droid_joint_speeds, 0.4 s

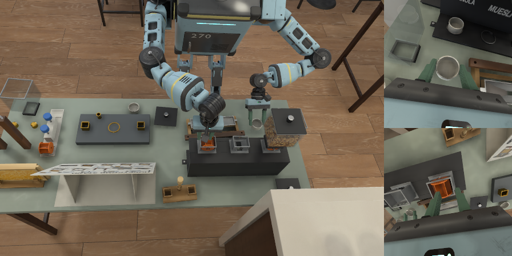R joints 112 7 -78 55 81 -98 48, 622 -60 243, 1 0 -100, -1 -100 0, 34. L joints 72 57 -89 132 2 -78 90, 445 238 64, 73 5 -68, 5 -100 -2, 55. Torso joints 431. Base. Camera 1147 -214 1210, -50 9 -86, 4 100 8

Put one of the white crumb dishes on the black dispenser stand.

[-0.10, 0.68, 0.06, 0.75, 0.03, -0.07, 0.13, 0.69, 0.16, -0.74, 0.12, -0.12, 0.23, -0.82, 0.11, 0.56, 0.003, 0.000, 0.000, 0.000]
